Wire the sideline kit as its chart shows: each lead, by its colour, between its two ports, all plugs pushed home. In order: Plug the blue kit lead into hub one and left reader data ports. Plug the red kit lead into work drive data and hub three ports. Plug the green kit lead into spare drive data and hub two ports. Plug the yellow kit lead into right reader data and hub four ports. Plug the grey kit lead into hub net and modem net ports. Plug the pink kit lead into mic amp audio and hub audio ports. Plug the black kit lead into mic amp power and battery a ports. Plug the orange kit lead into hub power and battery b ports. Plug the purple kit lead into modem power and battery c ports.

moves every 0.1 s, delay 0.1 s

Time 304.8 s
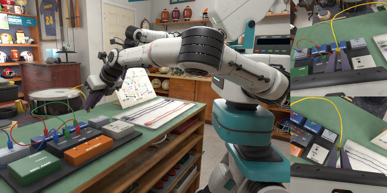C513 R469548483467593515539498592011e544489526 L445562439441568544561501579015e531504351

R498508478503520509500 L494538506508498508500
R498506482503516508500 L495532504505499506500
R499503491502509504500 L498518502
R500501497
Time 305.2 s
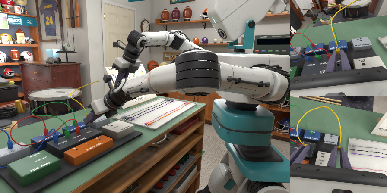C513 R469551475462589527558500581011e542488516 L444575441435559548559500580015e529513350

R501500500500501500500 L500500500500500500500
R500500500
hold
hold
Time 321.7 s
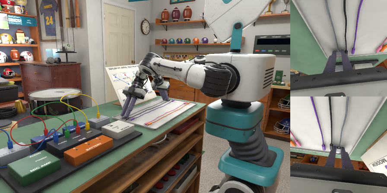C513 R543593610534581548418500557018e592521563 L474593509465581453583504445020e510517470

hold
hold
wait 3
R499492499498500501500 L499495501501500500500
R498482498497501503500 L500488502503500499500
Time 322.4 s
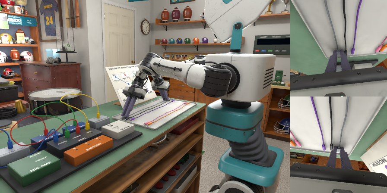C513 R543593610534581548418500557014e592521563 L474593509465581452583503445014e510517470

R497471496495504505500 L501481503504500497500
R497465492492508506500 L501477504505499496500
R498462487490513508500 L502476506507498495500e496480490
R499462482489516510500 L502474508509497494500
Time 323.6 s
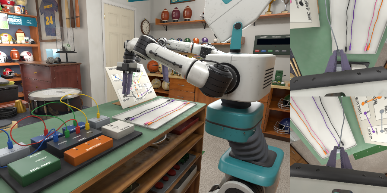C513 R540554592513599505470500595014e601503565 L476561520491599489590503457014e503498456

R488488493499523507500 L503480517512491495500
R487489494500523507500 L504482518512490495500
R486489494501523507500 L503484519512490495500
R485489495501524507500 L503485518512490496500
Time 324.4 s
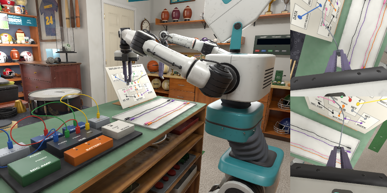C513 R529544586493600503543500590014e604497565 L479545536502596527599501486014e500494447

R497495496501510503500 L502494508506496499500
R499498498
L499500500
hold
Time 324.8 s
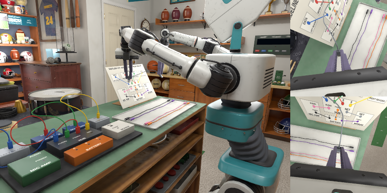C513 R528542584490599506554501584014e605496565 L479542539502594534600501492014e499494445

hold
hold
hold
L500501499
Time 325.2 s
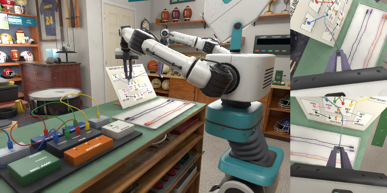C513 R528542584490599506553501585014e605496565 L479542539502594534600501492014e499494445

hold
hold
L500500500
hold
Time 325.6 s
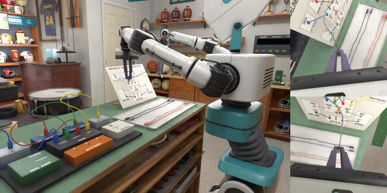C513 R528542584490599506553500585014e605496565 L479542539502594534600501492014e499494445

hold
B499500503
B498500511
B495500522
B493500534
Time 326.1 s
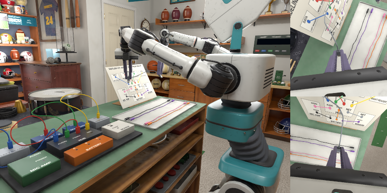C513 R526542582490599505551501586014e602496564 L478543535501594534600501494014e500494441

L499499498 B490500545
R499500499501500500500 B489499555
R499500499 B487499563
L500500499 B486499569
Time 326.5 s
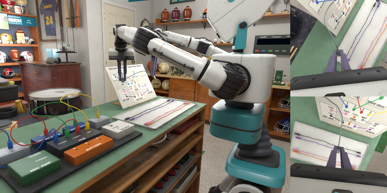C513 R511542565490599504538500592014e588496558 L470542512496594534600501508014e506494420

R500499499 B484499574
B484499576
B484499577
B484499576
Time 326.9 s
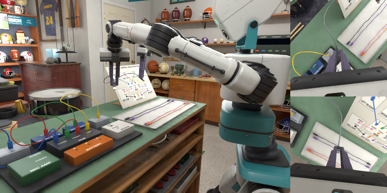C513 R495542540489599502520500598014e574496549 L465542479490594532596501528014e517494399

L500500500499499500500 B484499573
R500500500 B486499568
B487499562
B489499554
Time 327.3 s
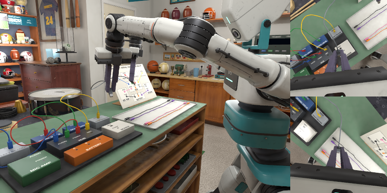C513 R483542504489599500495500600014e555496531 L469542439482594528586501551014e541494372

L500500501 B491499544
R500500501 L500500502 B493500533
R500500502 B496500522
L500501501500501500500 B498500510
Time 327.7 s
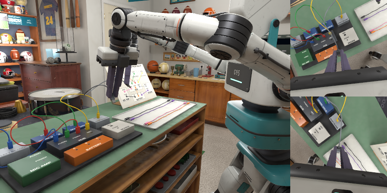C513 R480542486489599498483500599014e549496523 L474542419479594526579501561014e552494363

R500500502 L500500502
L500500502
hold
hold
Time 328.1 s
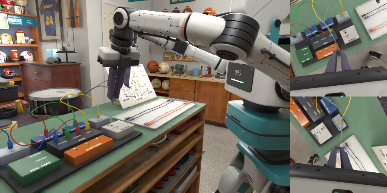C513 R480542485489599498482500598014e550496523 L474542419479594526579501561014e552494363

hold
hold
R498503495500507503500 L489507507505496504500
R497506489499515507500 L478515514511492509500
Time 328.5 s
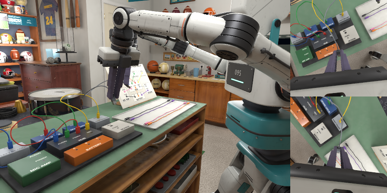C513 R480542485489599498482500598014e549496523 L474542418478594526579501561014e552494363

R495508485500520509500 L469522519515489512500
R495508483500523510500 L465524521517488515500
R495509481501524511500 L464526521517488517500
R494509482502524511500 L467528520516489517500
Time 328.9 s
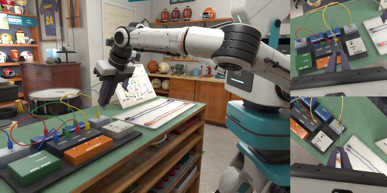C513 R478545479477597503510500599014e550495525 L462551426459583538569501572014e551501357

R494509482503524510500 L476533516513492514500
R495509482504524510500 L484537511510496511500
R496508484505522509500 L490536507507498509500
R496506487504518507500 L494532504505499507500e497511502
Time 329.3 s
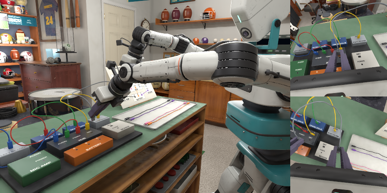C513 R476549472465592518545500589014e549493516 L451565433439564546560500580014e549510354

R498504493502510504500 L498519503
hold
hold
L500499500
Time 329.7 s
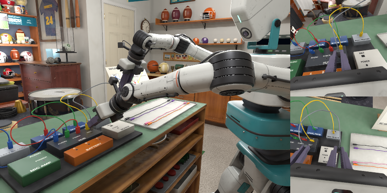C513 R475551468463589527559500581014e547493508 L449574434435558548559500581014e549513355

hold
hold
hold
L499499500
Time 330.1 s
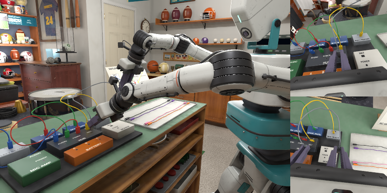C513 R475551468463589527559500581014e547493508 L450574434435558548559500581014e549513355

hold
hold
hold
R500500500500501500500
L501502500
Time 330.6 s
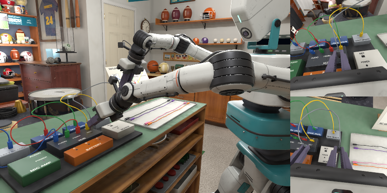C513 R475551468463589527559500581014e547493508 L449574434434558548559500581014e549513355

L501504500
L501505500501501501500
L501505501
L500505500500500500500
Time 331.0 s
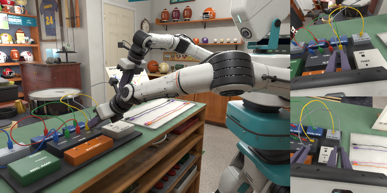C513 R475551468463589527560500580014e547494508 L450575434434558549560500580014e548514355

L500505500
L500505500
L500505500
L500505500
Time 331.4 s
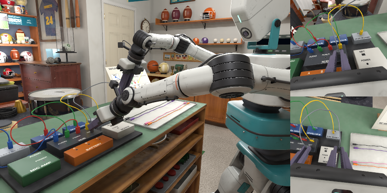C513 R475551468463589527560500580014e547494508 L450577434434558549560500580014e548515355

L501506500
R499500500 L501507500
L501509500
L501509500
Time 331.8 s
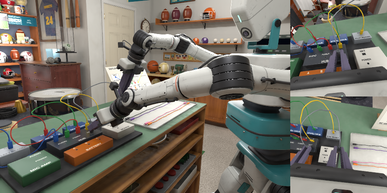C513 R475551468463589527560500580014e547494508 L449578434434557549560500580014e548515355

L501510500
L500512500
L500514500
L501513500
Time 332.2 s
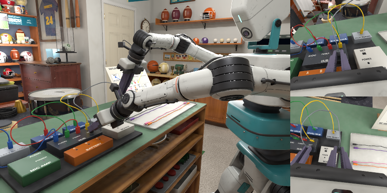C513 R475551468463589527560500580014e547494508 L450579434434556549560500580014e548516355

hold
hold
L501505500
L501500500499500498514
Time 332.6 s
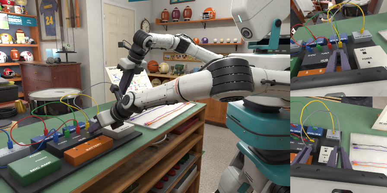C513 R475551468463589527560500580014e547494508 L450580434434556549560500580014e548517355

L501499501499500498511
hold
hold
L501498499
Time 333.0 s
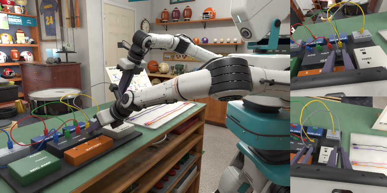C513 R475551468463589527560500580014e547494508 L450580434435558549560500580028e548516355

L505492495
L511484490
L515472487e512478481
L518465486499501499500
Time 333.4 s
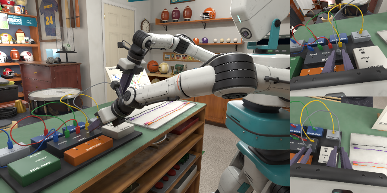C513 R475551468463589527560500580014e547494508 L452576432435558549560500580025e550513352

L520462480497503497500
R499501498501500501500 L523465474495506493500
R495505486505500506500 L527473467491511489500
R491510474509500512500 L531481462487515487500
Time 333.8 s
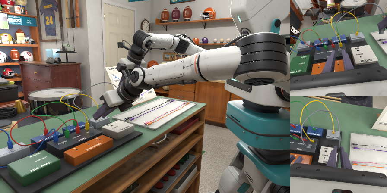C513 R475551468462588528560500580014e547494507 L461561423439563549563500578025e557505342

R487516466513500516500 L533486458485517486500
R485521466514500518500 L534486457484517486500
R487528476512499516500 L534486457484517486500
R490535489509499512500 L533487456483517487500
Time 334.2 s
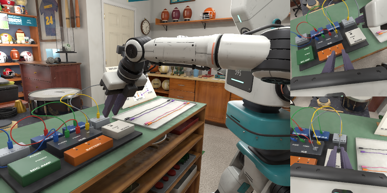C513 R470558455445572542560500580013e546498490 L475554406464582544579501562025e562503335

R493536499506500509500 L533487457481517489500
R495531502504500506500 L533487457480516491500
R498518502502500503500 L534487455480516492500e506481504
L533487456480516492500
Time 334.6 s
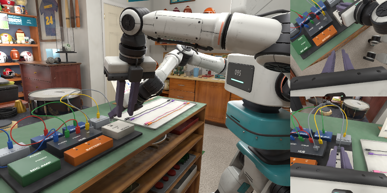C513 R466573452435559548560500580013e545508481 L491547385489597524592501538025e565495336

R500500500 L529488461482514494500
L524490468485512495500
L514494481491507497500
hold
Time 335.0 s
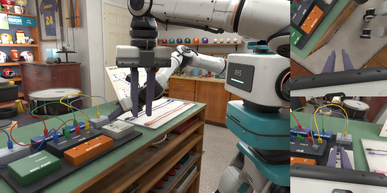C513 R466574452435558548560500580013e545508481 L502543371499600503598501521025e568491335

hold
L500500500
hold
hold
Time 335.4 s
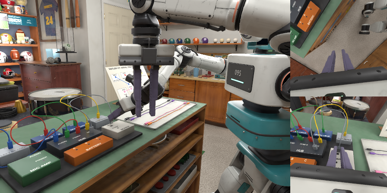C513 R466574452435558548560500580013e545508481 L503542369500600500598500519025e569491336

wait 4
R500501500
R499504500500499500500
R499505500
R500505500
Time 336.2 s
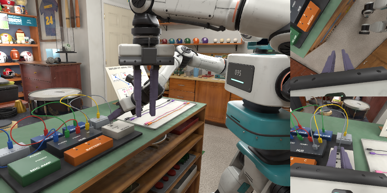C513 R466575452434558548559500581013e545509481 L503542369500600500598500519025e569491336

R501505500e498506501
R500506500e497509501
R500506500e497510502
R500505500e498507502
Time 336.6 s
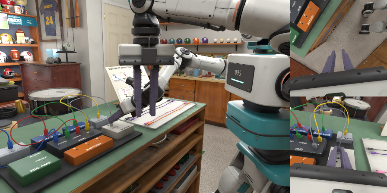C513 R466577452434558548559500581013e544511482 L503542369500600500598500519025e569491336

R500506501e498506500
R500507501e499504499
R500507501e499504498
R500508501e499505500
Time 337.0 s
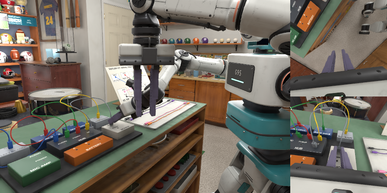C513 R466578452434558548559500581013e544513482 L503542369500600500598500519025e569491335

R500510501
R499511501
R499512501
R500511501
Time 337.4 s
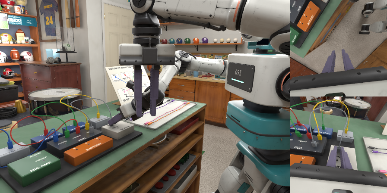C513 R466580452434557548559501581013e544514482 L504542369500600500598500519025e569491335

R500512501
hold
hold
R499506501 L498501502499500499489
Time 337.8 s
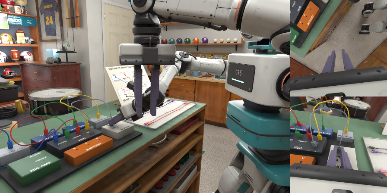C513 R466580452433556548559501581013e544515482 L504542369500600500598500519025e569491335

R499501501499500497514 L498501505497501499500
R499500501500500498511 L499501507497501499500
R501498500 L500500507497501500500
R506491496 L500500507497501500500
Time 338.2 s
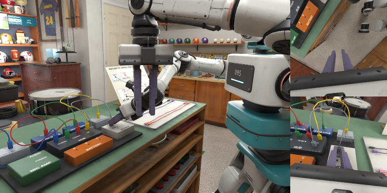C513 R466580452434558548559500581013e544514482 L503542372501600496598500518014e567490338

R512482491 L500500508496501500500
R517470487 L500499508496501500500
R517462489499499499500 L500500507497501499500
R514460499497495496500 L500501507497502499500
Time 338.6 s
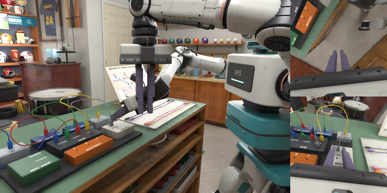C513 R472570448434558548559500581024e545509482 L503542375501600491599500516014e565489341

R511464510496490493500 L500501508496502500500
R508473522495484490500 L500500509496501500500
R507481529493480487490 L500499508497501499500
R506485533493478485500 L500500507497501499500
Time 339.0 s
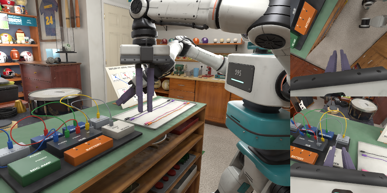C513 R476556454434568531543499590024e546496498 L503542378502599486599500514014e563488345

R505485533495478484500 L500500508497501500500
R505486533497478484500 L500500507496501500500
R506485532497478484500 L500500507496501500500
R506485532499478484500 L500501507497501500500
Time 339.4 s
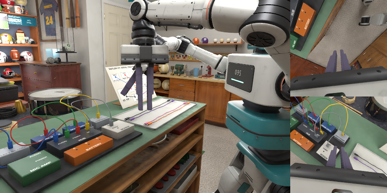C513 R478549468446584506510499599014e551494527 L503542381502598481599500513014e561487349

R505486532500478485500 L500501507497501499500
R505487528501480486500 L500500506497501499500
R504490523502484489500 L500500505497501500500
R503494513502491494500 L500500503
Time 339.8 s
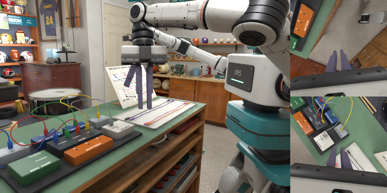C513 R480543481466594493480500598014e556496538 L503542384503597476599500511014e560486354

R501498504501497498500
hold
R500501499500500500500
B500500499
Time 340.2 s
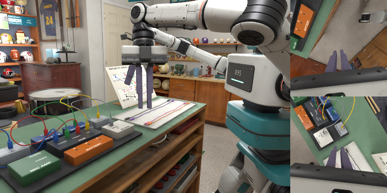C513 R481542484469595492474500597014e556497538 L503542385502597475599500511014e559486355

R500500500 B500500493
B500500481
R500500501 B500500467
R500500502 L500500502 B500500455
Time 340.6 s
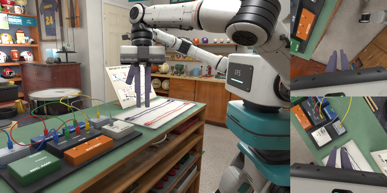C513 R483542489469595493478500598014e558497540 L501542389502597475600500507014e557486356

R500500502 B500500444
L500500501 B500500436
R501500501 B500500430
L500500501 B500500426
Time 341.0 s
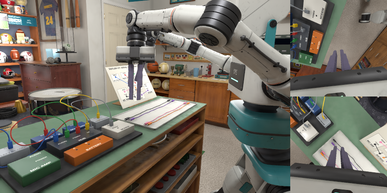C513 R495542519468595499498500600014e581497554 L493542417497597475599500487014e540486375

B500500425
B500500427
B500500432
B500500439
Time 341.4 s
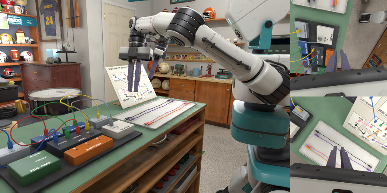C513 R513542544469595505518500598014e601497561 L491542445492597476595500468014e530486392

B500500448
R499500500 B500500459
R499500499 L499500499 B500500471
L499500498 B500500484
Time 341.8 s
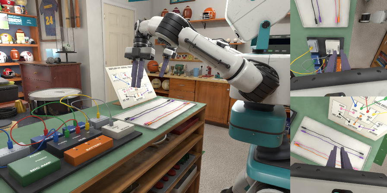C513 R529542560470595510532501595014e620497564 L493542466488597478589500454014e523486409

R499500498
hold
R499500500
L500500500
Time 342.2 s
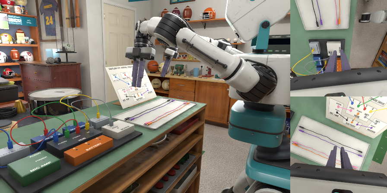C513 R531542561470595510534500594014e623497564 L493542468488597478588500453014e522486411

hold
hold
hold
R507507504499494496500 L502507503498501501500
R515514508497487491500 L504514506497501502500
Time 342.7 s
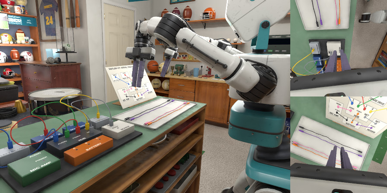C513 R532543562472596509531500595014e623497565 L493543468487597477588500452014e522486412

R521519512496483488500 L506519509496501502500
R523521514497480486500 L507520510495502503500
R524522514499479485500 L507522510495502503500
R524522513500479485500 L507523511495502503500
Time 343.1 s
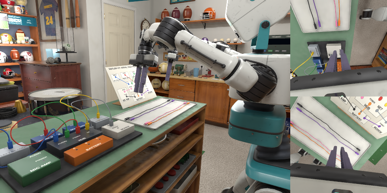C513 R540551567488599500506500600014e622501565 L496551472484594472587500450014e522488416

R524522513501479485500 L507522510495502503500
R525522514502479485500 L507522510495502503500
R525523514503479485500 L508522510495502503500
R524522514505479485500 L507522510495502503500
